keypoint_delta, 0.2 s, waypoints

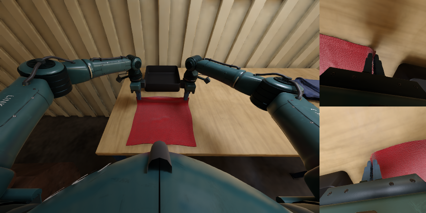R 155 440 467, -1 100 -5, -3 -5 -100, 4. L -124 439 471, 0 100 -5, 2 5 100, 6. Base. Head 0 48. Camera 1287, 0 74 67, 100 0 0

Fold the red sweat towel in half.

R500502500500499496500500505 L500501501501500494501500504 B500500500
